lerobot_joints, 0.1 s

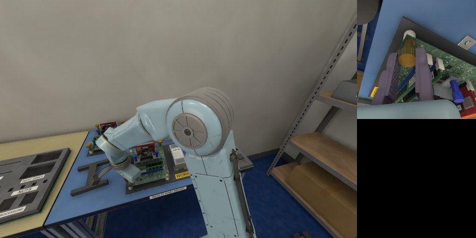R joints -21 17 23 112 -25 61 80, 390 275 46, 0 0 -100, 75 66 0, 21. Torso joints 386. Camera 26 160 526, 82 -23 -53, -28 -96 0
{"j1.pos": -21.1, "j2.pos": 17.3, "j3.pos": 22.9, "j4.pos": 111.8, "j5.pos": -24.7, "j6.pos": 61.2, "j7.pos": 80.3, "grip.pos": 30, "t1.pos": 385.9}

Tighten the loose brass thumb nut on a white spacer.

{"j1.pos": -22.5, "j2.pos": 17.2, "j3.pos": 21.1, "j4.pos": 111.7, "j5.pos": -24.1, "j6.pos": 61.1, "j7.pos": 87.6, "grip.pos": 0, "t1.pos": 385.9}
